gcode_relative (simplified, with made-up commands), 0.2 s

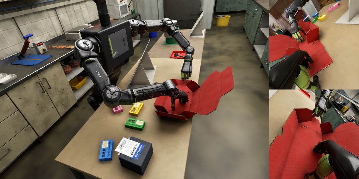R 480 23 797, 1 1 -100, 13 99 1, 74, tips 14 -1 124, 20 86 125, 4 90 125, -13 92 122, -28 93 108. L 400 321 789, 1 -10 -99, -21 97 -10, 26, tips 16 -18 106, 16 -76 107, 6 -43 75, -10 -40 66, -22 -39 59. Base. Camera 782 -686 1455, -55 62 -56, 80 59 -14

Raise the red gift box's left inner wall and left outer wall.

T1 G91 G1 X0.0 Y0.0 Z0.0 A0.0 B0.0 C0.0 S70.8
T2 G91 G1 X0.4 Y-6.3 Z-6.9 A1.0 B-0.1 C0.5 S26.3
